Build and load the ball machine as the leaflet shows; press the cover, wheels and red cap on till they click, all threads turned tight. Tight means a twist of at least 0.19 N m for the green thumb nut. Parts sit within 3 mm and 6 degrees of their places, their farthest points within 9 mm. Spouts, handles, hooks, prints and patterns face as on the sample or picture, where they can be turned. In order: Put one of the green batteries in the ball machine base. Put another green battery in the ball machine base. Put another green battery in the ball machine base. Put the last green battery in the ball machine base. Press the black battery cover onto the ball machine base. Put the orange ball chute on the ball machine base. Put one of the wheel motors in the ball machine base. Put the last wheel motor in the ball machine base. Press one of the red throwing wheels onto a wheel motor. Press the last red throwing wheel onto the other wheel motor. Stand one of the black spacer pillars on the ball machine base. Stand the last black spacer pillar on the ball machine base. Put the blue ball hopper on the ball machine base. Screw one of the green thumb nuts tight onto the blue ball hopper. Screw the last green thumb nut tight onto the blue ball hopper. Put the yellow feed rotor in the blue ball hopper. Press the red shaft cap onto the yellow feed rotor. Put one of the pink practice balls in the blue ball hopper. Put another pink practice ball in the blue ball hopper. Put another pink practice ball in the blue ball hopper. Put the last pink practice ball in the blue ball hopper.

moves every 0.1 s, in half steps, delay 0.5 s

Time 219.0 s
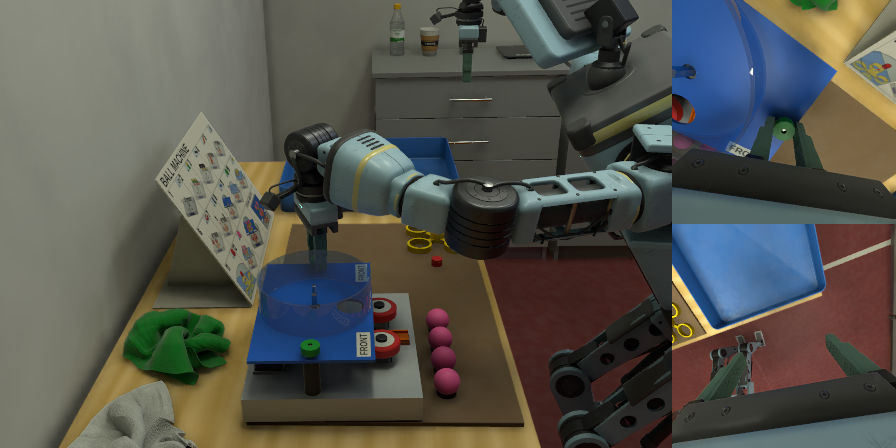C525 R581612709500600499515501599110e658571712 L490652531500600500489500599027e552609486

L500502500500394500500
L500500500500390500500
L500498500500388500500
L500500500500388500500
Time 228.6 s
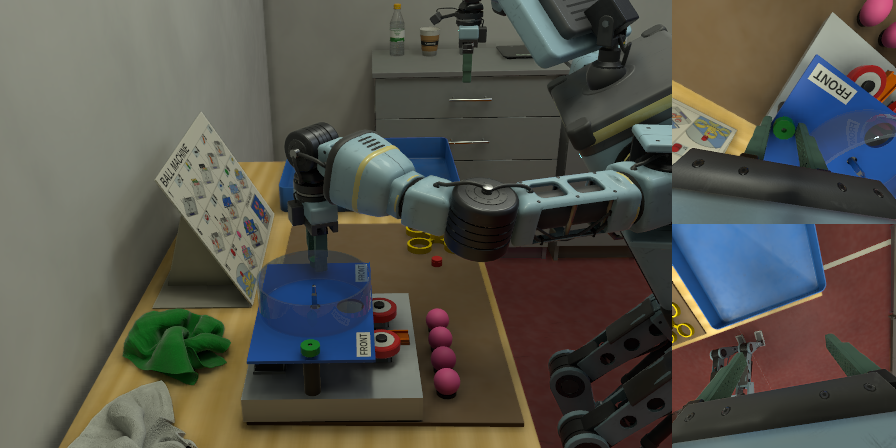C525 R581613709500600499515501599110e658571712 L490652531500600500550500413034e552611487

L502500501500398500500
L500500500500434500500
hold
L500500500
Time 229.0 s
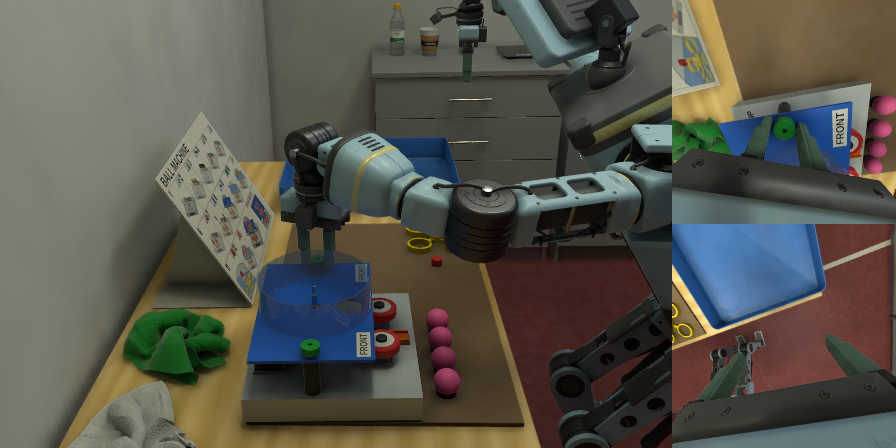C525 R581613709500600499515501599110e658571712 L490652531500600500598500479034e552611487

L500500500500500500486
hold
hold
hold
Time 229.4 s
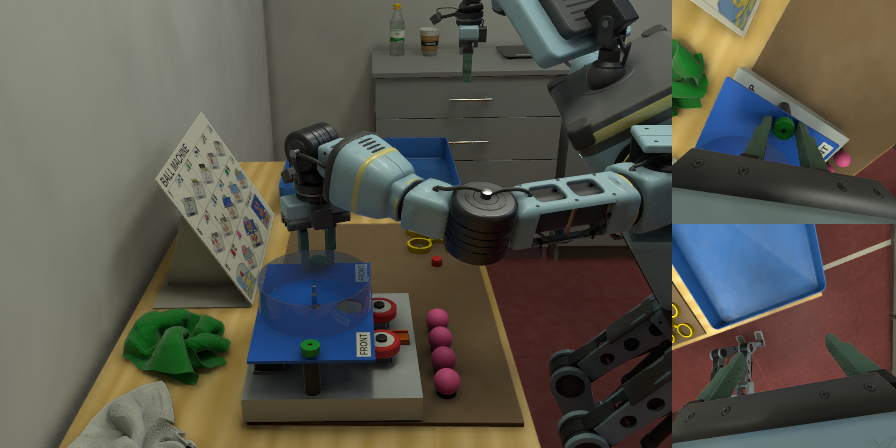C525 R581613709500600499515501599110e658571712 L490652531500600500593500537034e551612487

hold
hold
L500500500500546500490e501494498
L500500500500592500500
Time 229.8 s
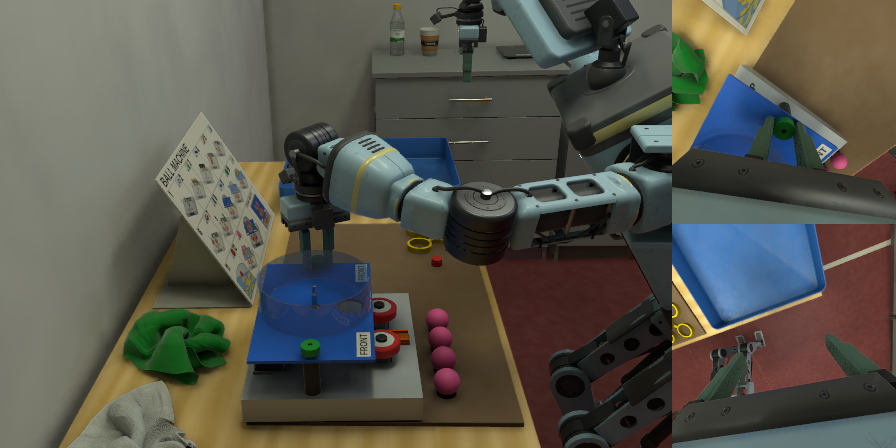C525 R581613709500600499515501599110e658571712 L490652531500600500593500538028e551612487

L500498500500608500500
L500498500500610500500e501492498
L500498500500612500500
L500498500500610500500
L498498499500610500500
L498498499500610500500e500494500
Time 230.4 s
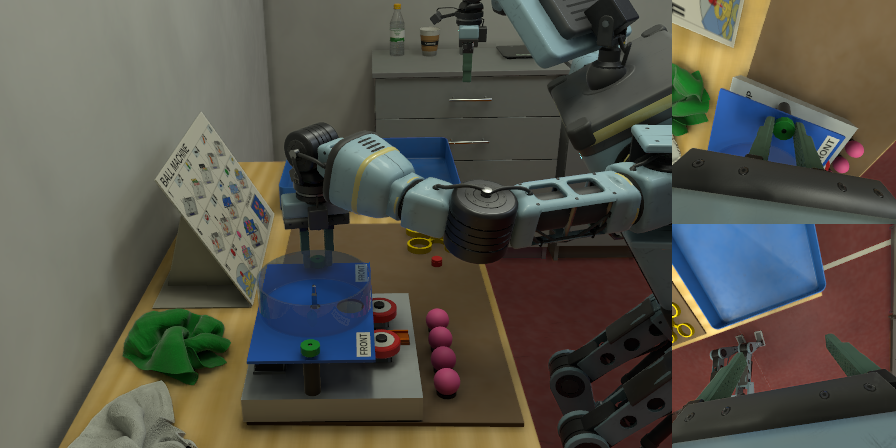C525 R581613709500600499515501599110e658571712 L490652531500600500600500495027e551611487

L498498499500610500500
L498498499500610500500
L500498500500610500500
L500498500500612500500e501494498
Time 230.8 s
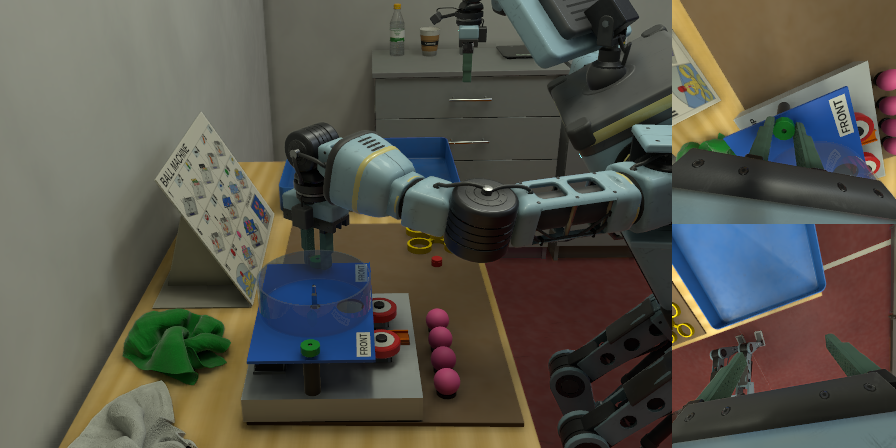C525 R581613709500600499515501599110e658571712 L490652531500600500564500423027e552611487

L499498502500612500500
L499498502500610500500
L499498502500610500500
L499498502500610500500e499494502
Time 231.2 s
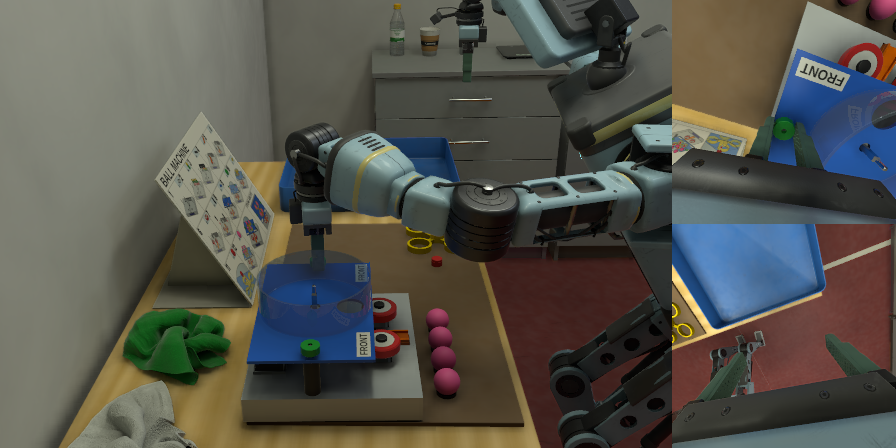C525 R581613709500600499515501599110e658571712 L490652531500600500487500401027e552611486

L499498502500610500500
L500498500500612500500
L499498502500612500500e499496502
L499498502500610500500
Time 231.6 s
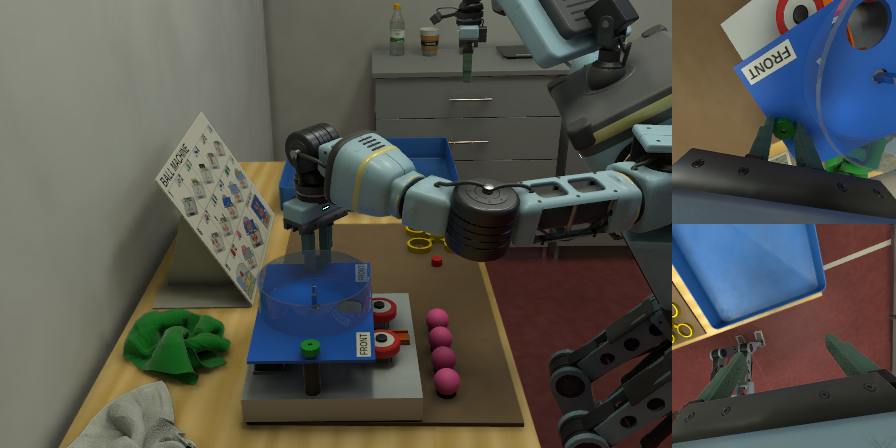C525 R581613709500600499515501599110e658571712 L490652531500600500418500443027e552610486

L499498502500610500500
L500498500500610500500e500496500
L500498500500612500500
L500498500500612500500
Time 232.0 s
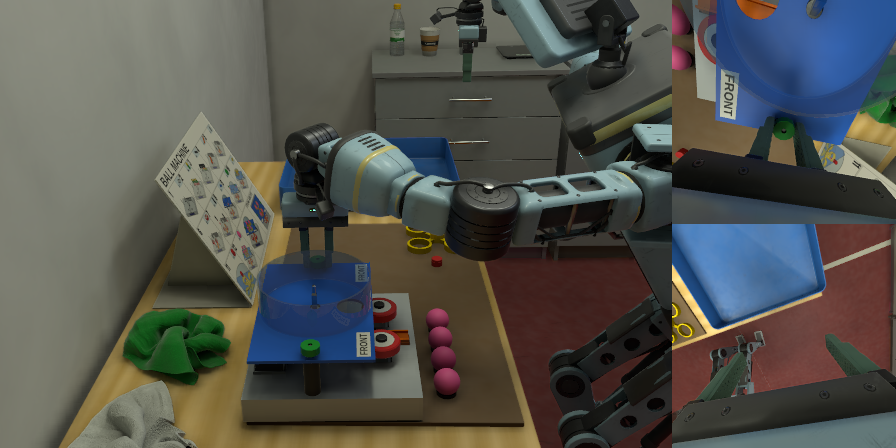C525 R581613709500600499515501599110e658571712 L490652531500600500402500522027e552610486

L500498500500610500500e500494500
L500498500500602500510
L500498500500568500507
L500498500500522500500
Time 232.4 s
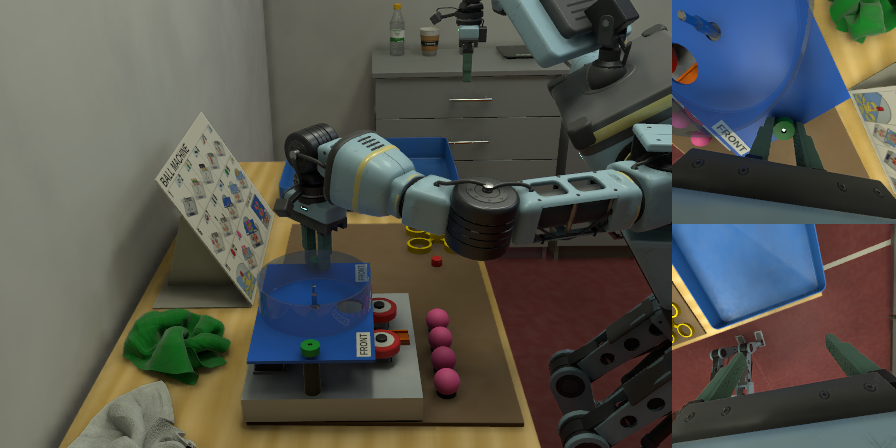C525 R581613709500600499515501599110e658571712 L490652531500600500450500587027e552609486

L500500500500462500500
L500502500500412500500
L500502500500392500500e501498498
L500500500500390500500
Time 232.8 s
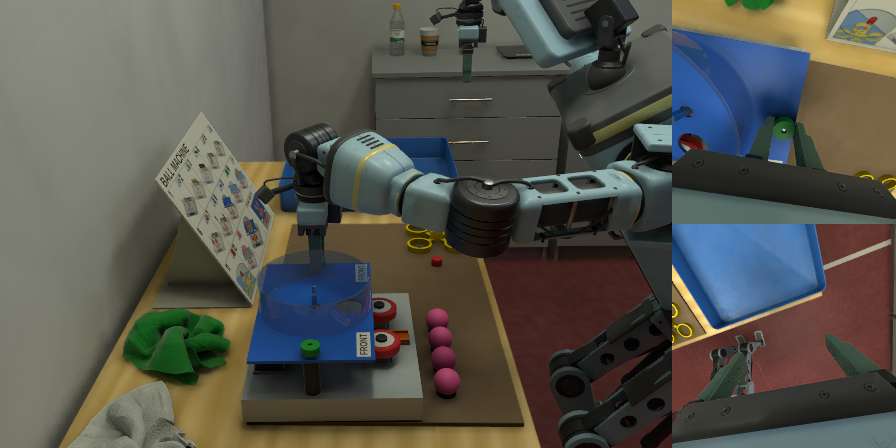C525 R581613709500600499515501599110e658571712 L490652531500600500524500597036e552609486

L500498500500388500500
L500500500500388500500
L500502500500390500500e500500500
L502500501500390500500
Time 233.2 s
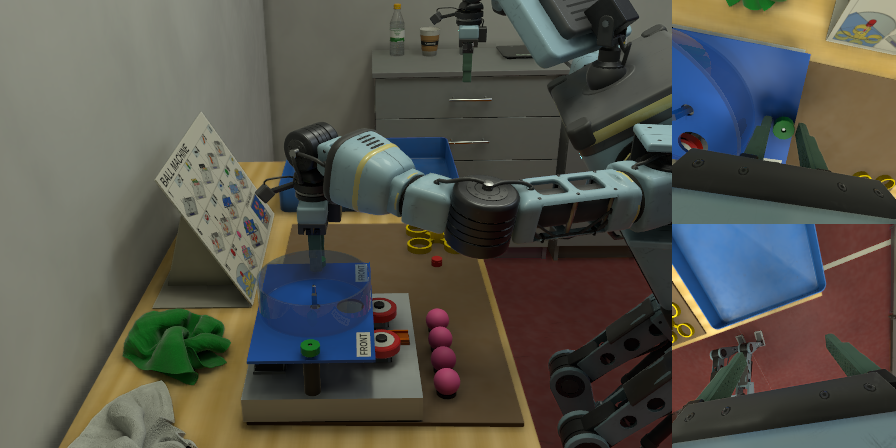C525 R581613709500600499515501599110e658571712 L490652531500600500487500599034e552609486

L500498500500388500500
L500500500501388498500e499500502
L500500500501390498500
L500500500500390500500
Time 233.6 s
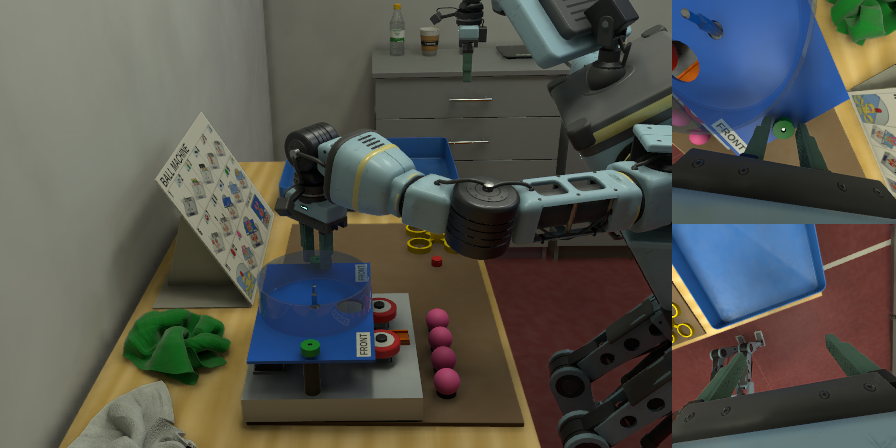C525 R581613709500600499515501599110e658571712 L490652531499600500418499557034e552609486

L500500500500388500500e500500500
L500500500500388500500
L500500500500388500500
L500502500500390500500
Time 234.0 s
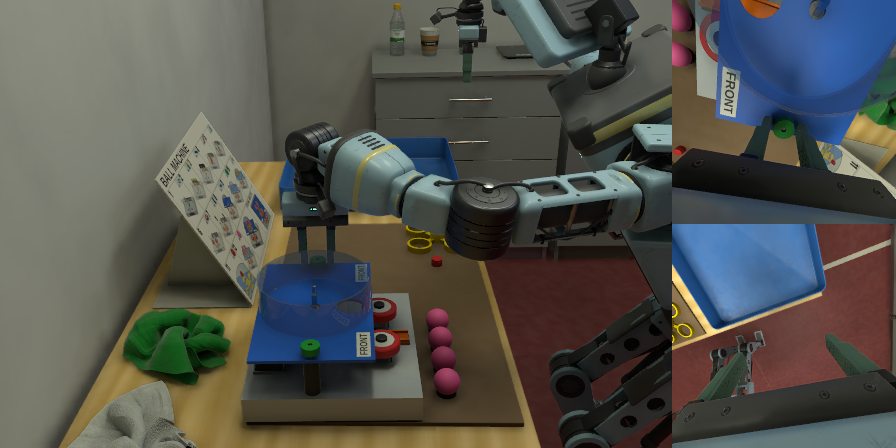C525 R581613709500600499515501599110e658571712 L490652531500600500402500478034e552609486

L500500500500390500500e500498500
L500500500500390500500
L500500500500388500500
L500500500500388500500e500500500
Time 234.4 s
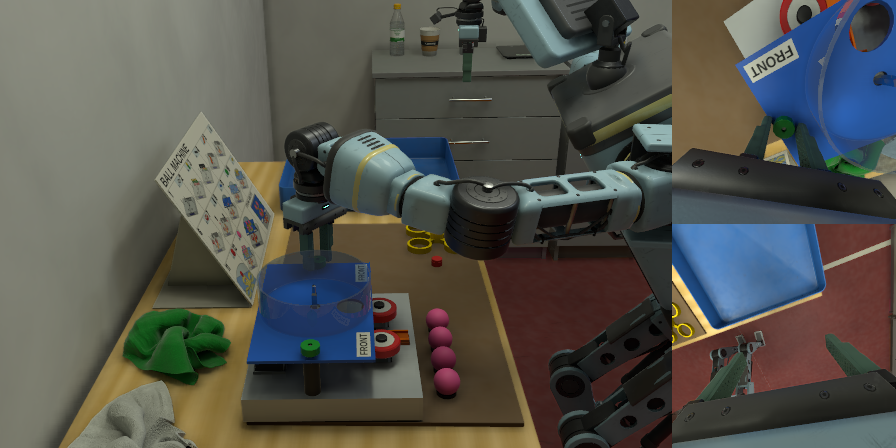C525 R581613709500600499515501599110e658571712 L490652531500600500451500413034e552610486

L500500500500390500500
L500500500500390500500
L500500500502388501500
L500500500500388500500e500498500
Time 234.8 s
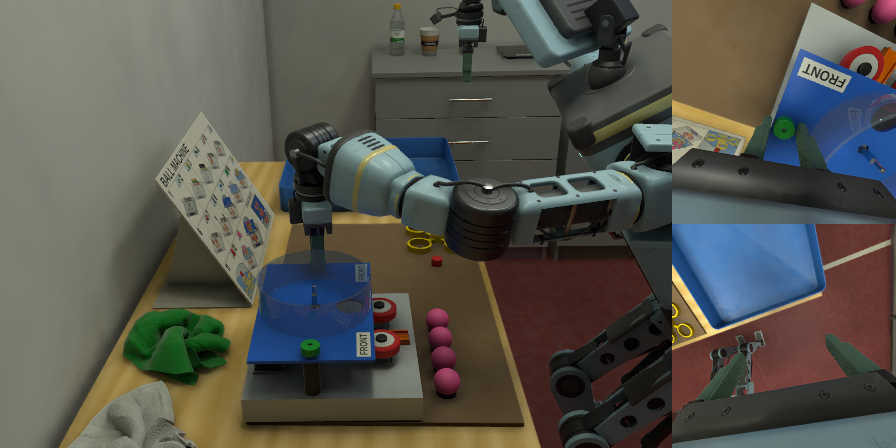C525 R581613709500600499515501599110e658571712 L490652531500600500531500405034e552611487

L501500498500390500500
L500498500500398500500
L500502500500434500500
hold
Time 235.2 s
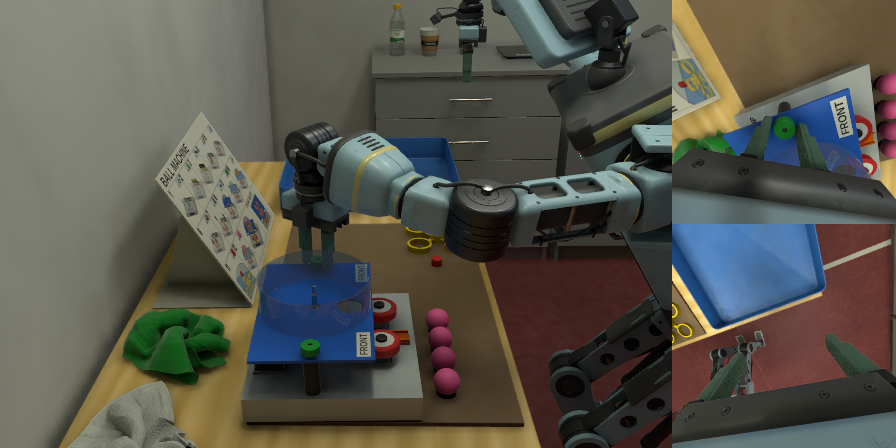C525 R581613709500600499515501599110e658571712 L490652531500600500591500459034e551611487

L500500500
L500498500500500500486
hold
L500500500
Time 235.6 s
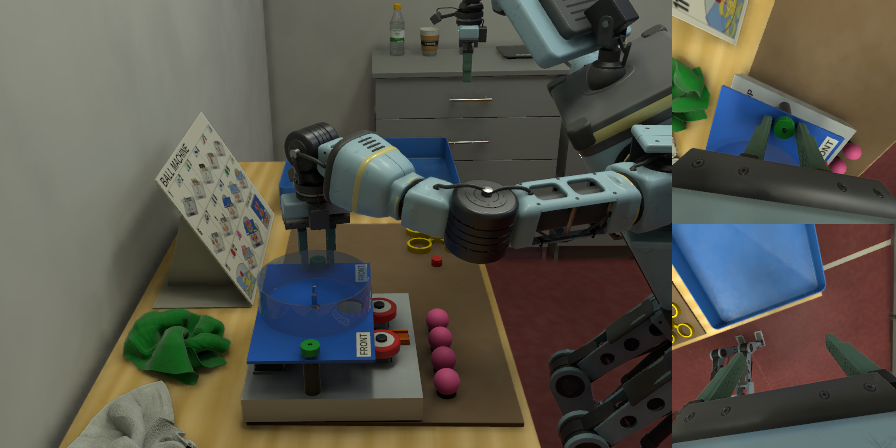C525 R581613709500600499515501599110e658571712 L490652531500600500594500534034e551612487

hold
hold
hold
L500500500500546500490
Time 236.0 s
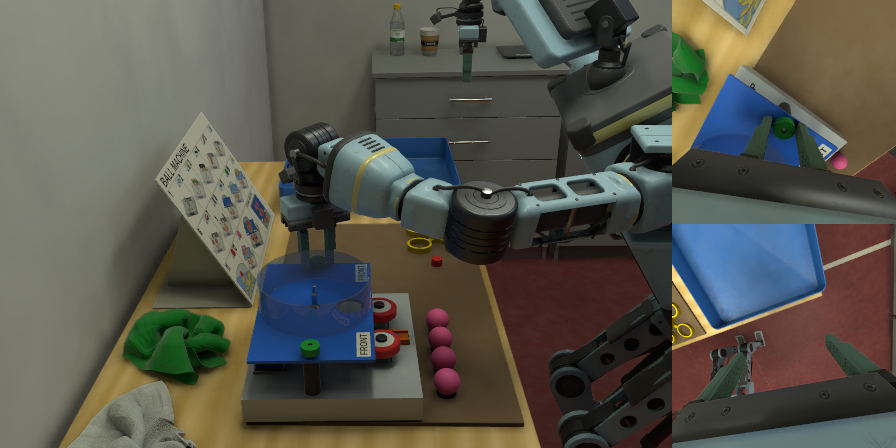C525 R581613709500600499515501599110e658571712 L490652531500600500593500538029e551612487

L500500500500592500500e501492498
L500500500500610500500
L500500500500610500500
L500500500500610500500
L500500500500610500500e501496498
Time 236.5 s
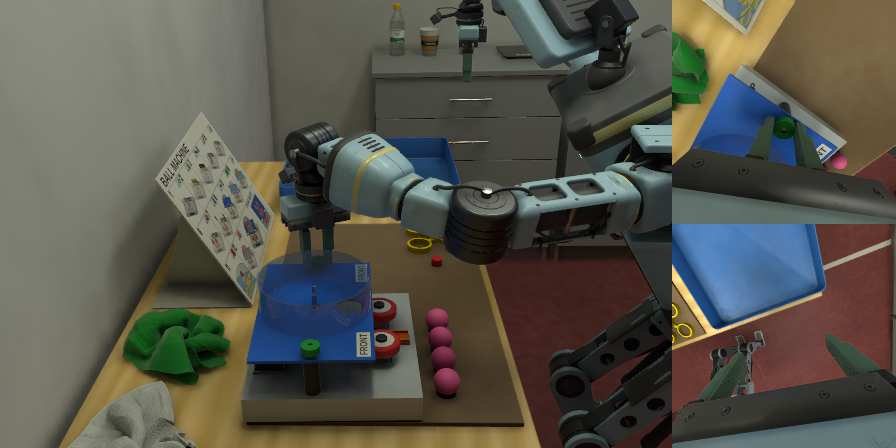C525 R581613709500600499515501599110e658571712 L490652531500600500597500525027e551612487

L498500499500610500500
L498500499500612500500
L498500499500612500500
L498500499500610500500e500496500
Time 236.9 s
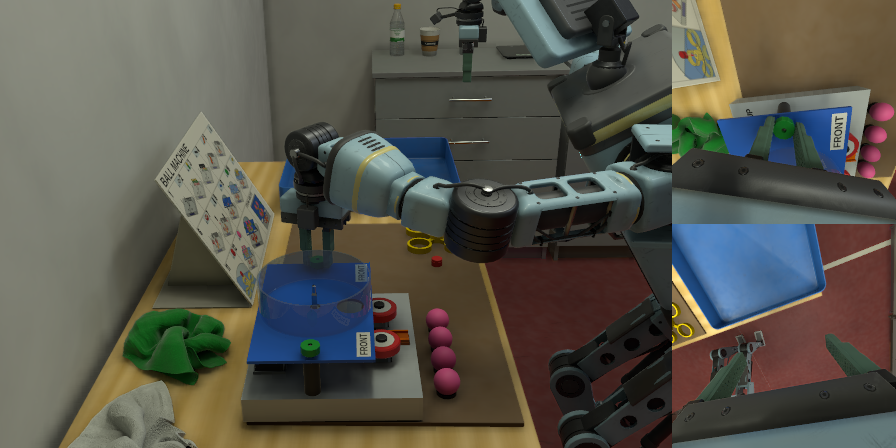C525 R581613709500600499515501599110e658571712 L490652531500600500584500446027e552611487

L498500499500610500500
L498500499500610500500
L499500502500610500500e500494500
L499500502500610500500
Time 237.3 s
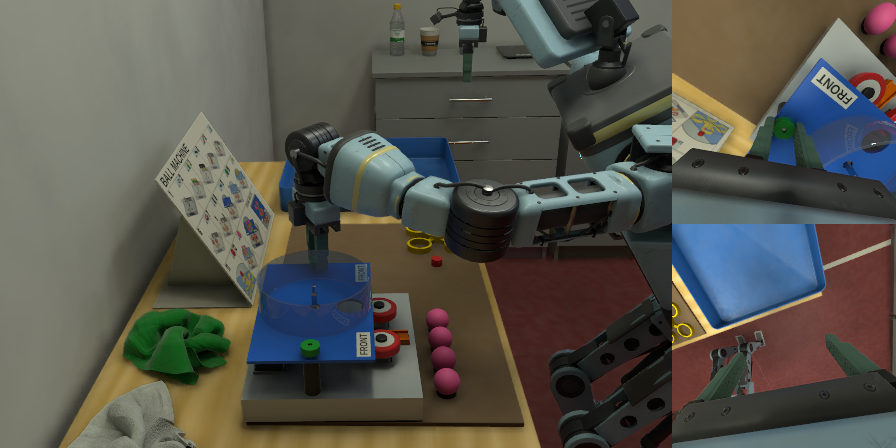C525 R581613709500600499515501599110e658571712 L490652531500600500517500401027e552611487

L499500502500610500500
L499500502500612500500
L499500502500612500500e499496502
L499500502500612500500
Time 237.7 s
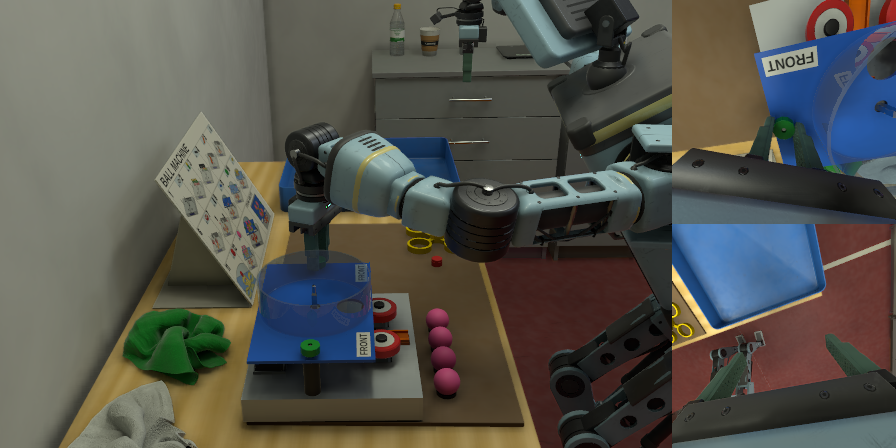C525 R581613709500600499515501599110e658571712 L490652531500600500439500421027e552610486

L499500502500610500500
L499500502500610500500e500494500
L499500502500610500500
L500500500500610500500
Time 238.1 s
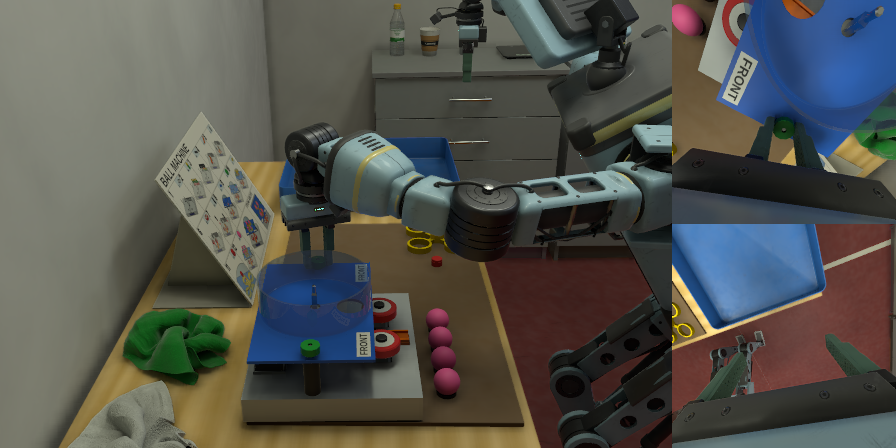C525 R581612709500600499515501599110e658571712 L490652531500600500400500491027e552610486

L500500500500612500500
L500498500500612500500e500496500
L500498500500610500500
L500498500500604500510
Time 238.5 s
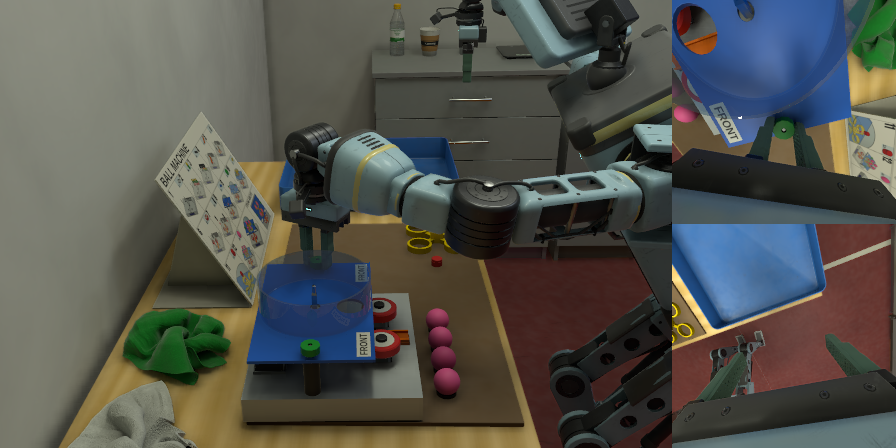C525 R581613709500600499515501599110e658571712 L490652531500600500426500567027e552609486

L500500500500490500507
hold
L500502500500474500500
L500500500
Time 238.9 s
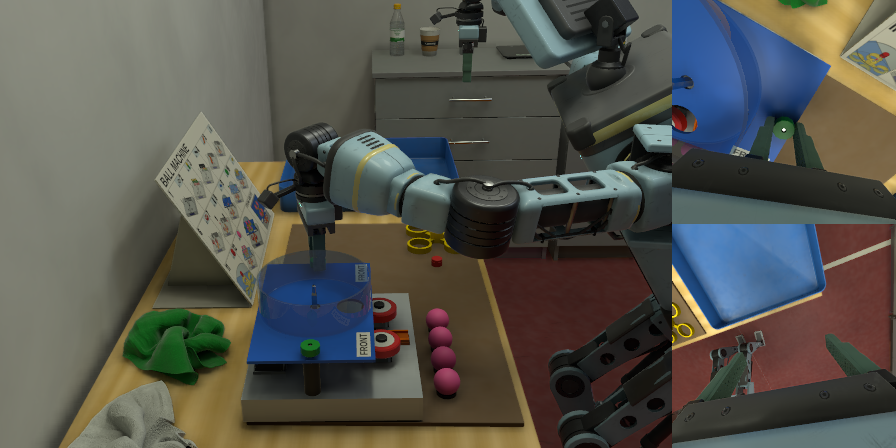C525 R581613709500600499515501599110e658571712 L490652531500600500499500600027e552609486

hold
hold
L500500500500502500500
hold
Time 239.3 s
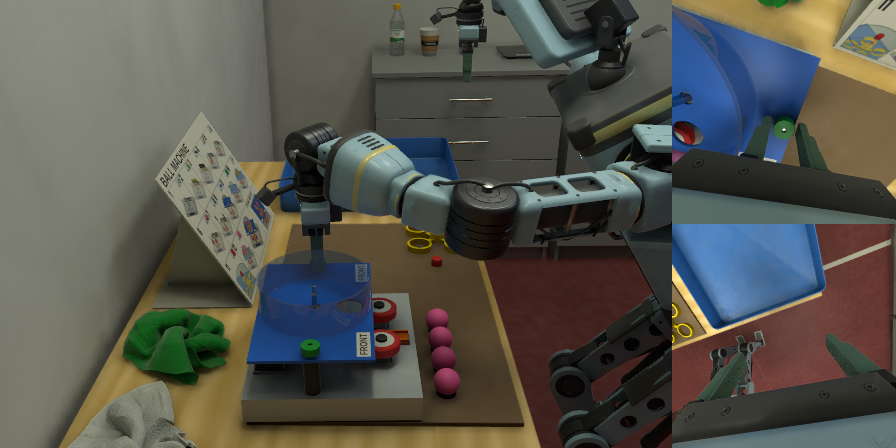C525 R581613709500600499515501599110e658571712 L490652531500600500495500600034e552610486

L500500500500470500500e501492498
L500500500500426500500
L500500500500402500500
L500500500500398500500
L500500500500396500500
L500500500500396500500e500498500
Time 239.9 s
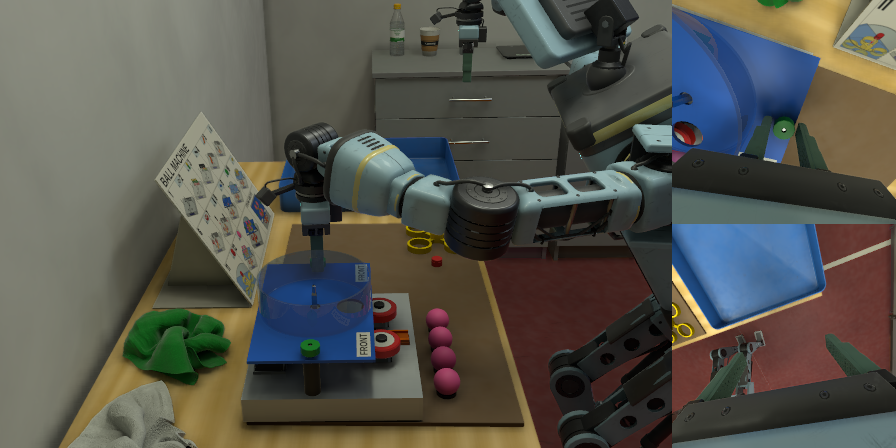C525 R581613709500600499515501599110e658571712 L490652531500600500493500600034e552609486

L500500500500396500500
L500500500500396500500
L500502500500396500500
L500500500500396500500e500498500
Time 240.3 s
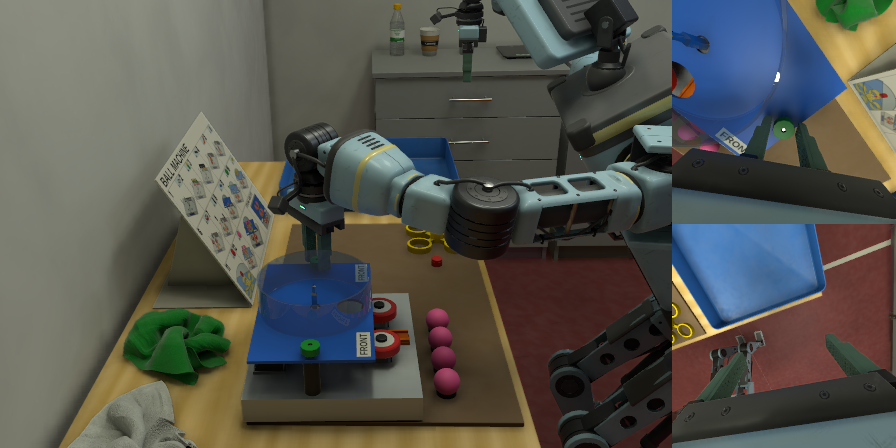C525 R581613709500600499515501599110e658571712 L490652531500600500429500571034e552610486

L500498500500396500500
L500498500500396500500
L500502500500396500500e500498500
L500500500500396500500
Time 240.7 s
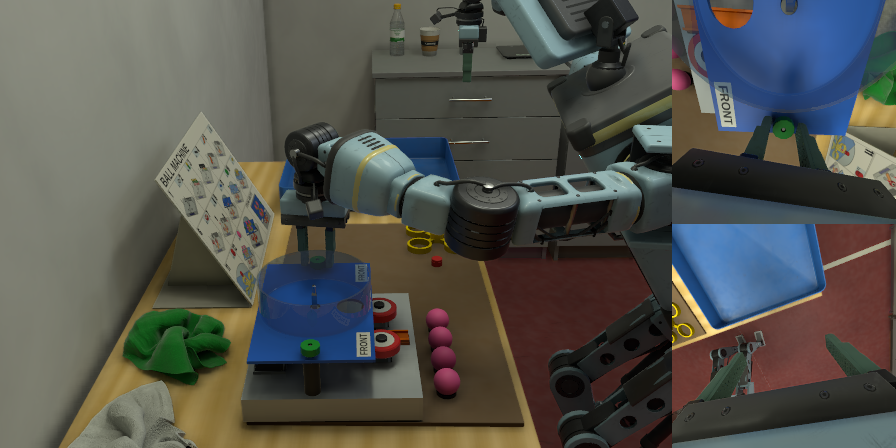C525 R581613709500600499515501599110e658571712 L490652531500600500400500501034e552610486

L500498500500396500500
L500502500500396500500
L500500500500396500500
L500500500500396500500e500496500
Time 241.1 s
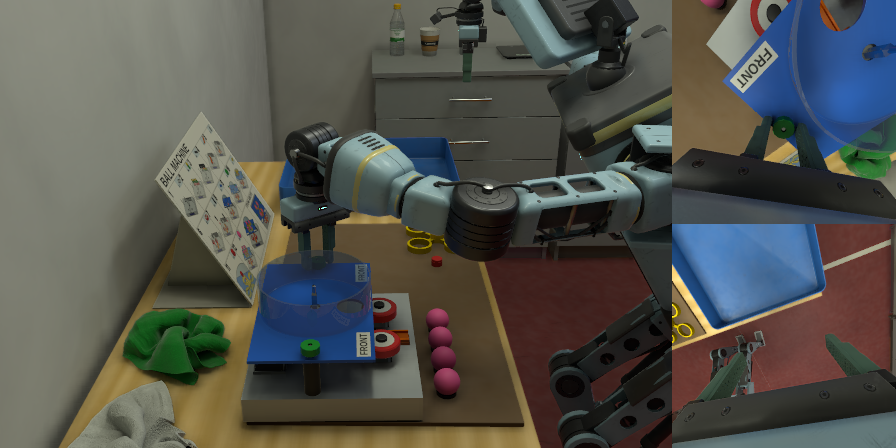C525 R581613709500600499515501599110e658571712 L490652531500600500429500430034e552610487

L500500500500396500500
L501500498500396500500
L500500500502396501500
L500500500500396500500
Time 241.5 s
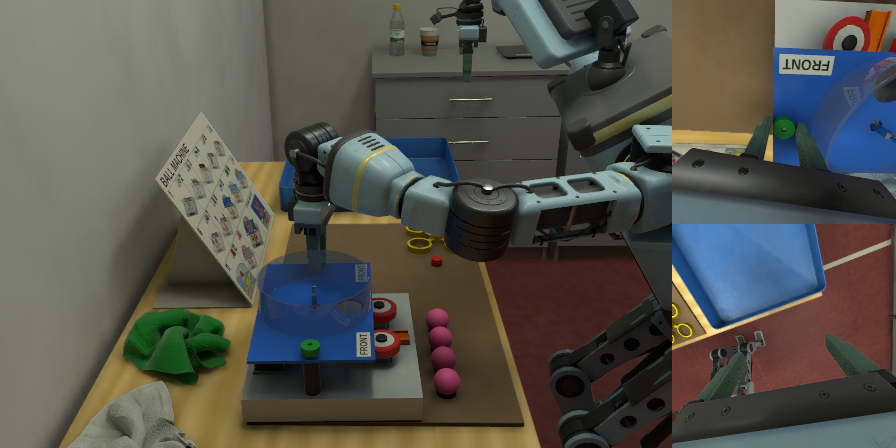C525 R581613709500600499515501599110e658571712 L490652531500600500498500400034e551611487

L500500500500396500500e500500500
L500500500500396500500
L500500500500396500500
L500502500500400500500e501498498
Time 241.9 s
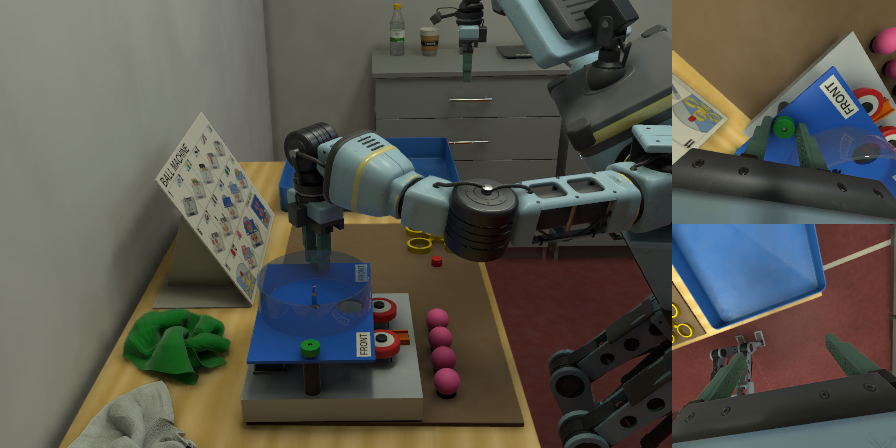C525 R581613709500600499515501599110e658571712 L490652531500600500569500428034e552611487

L500500500500432500500
L500498500500472500500
L500500500500494500500
L500502500500500500486
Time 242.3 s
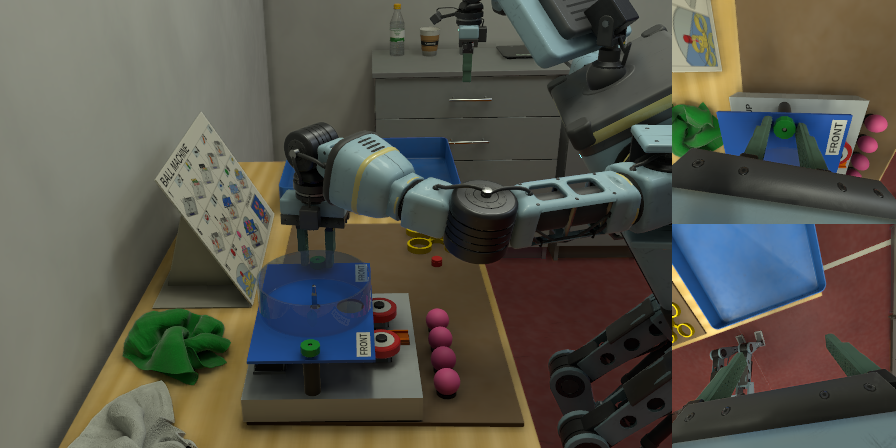C525 R581613709500600499515501599110e658571712 L490652531500600500600500497034e551612487

hold
hold
hold
hold
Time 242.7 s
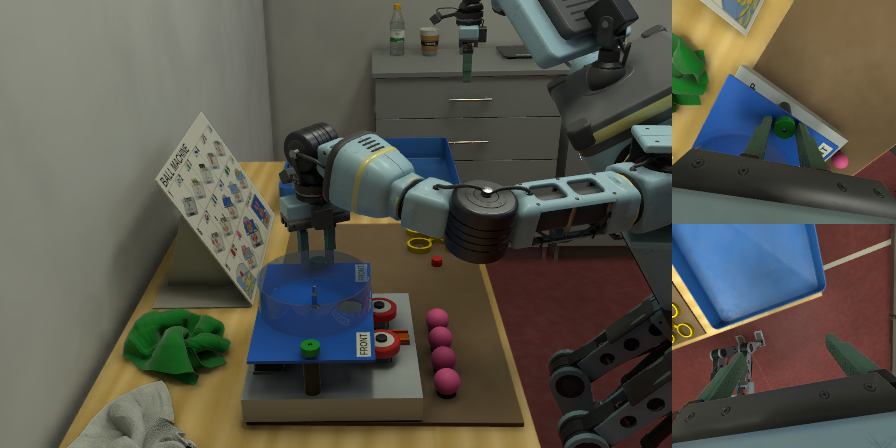C525 R581613709500600499515501599110e658571712 L490652531500600500593500537034e551611487

L500500500500500500493
L500500500500500500504
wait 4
L500498500500546500500
L500498500500592500500
L500500500500484500500
hold
hold
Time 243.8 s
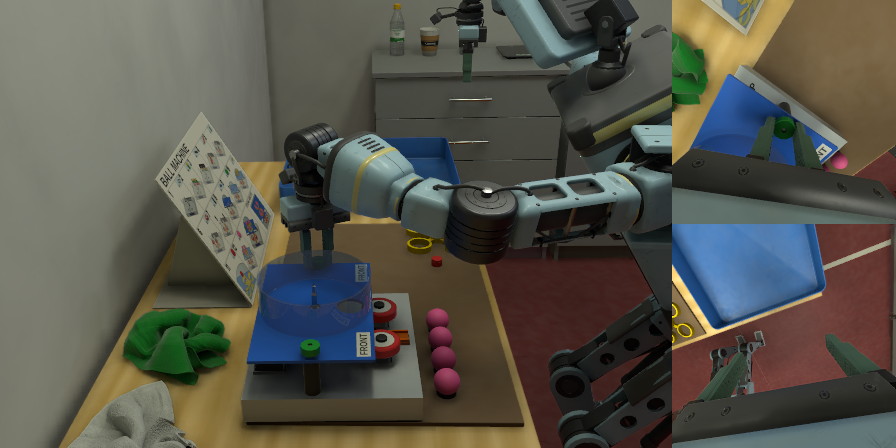C525 R581613709500600499515501599110e658571712 L490652531500600500593500537026e551611487

hold
hold
L501500498500506500490
L501500498500514500500e502492496
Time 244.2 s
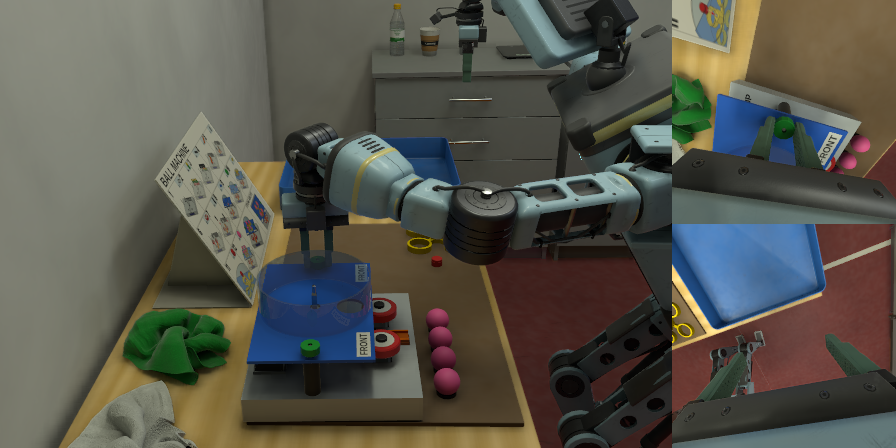C525 R581613709500600499515501599110e658571712 L490652532500600500597500524027e551612487

L501500498500512500500
L501500498500508500500
hold
hold
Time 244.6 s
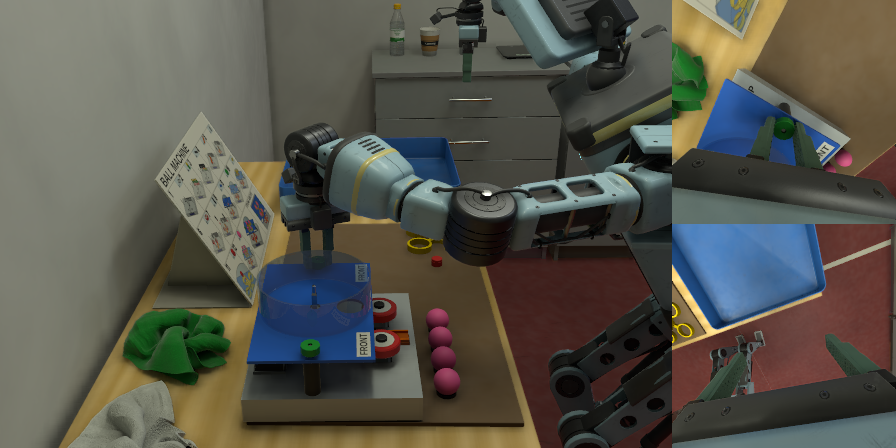C525 R581613709500600499515501599110e658571712 L490652532500600500595500531026e551612487

hold
hold
L501500498500504500510
L501500498500504500509
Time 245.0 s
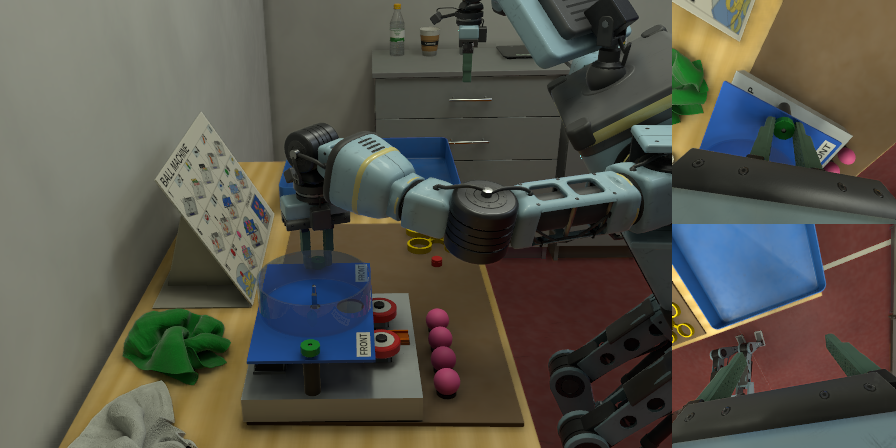C525 R581613709500600499515501599110e658571712 L490652531500600500596500526026e552611487

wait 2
L499492502
L501480503498502499500
L505468507500504500500
L509460513500510500500
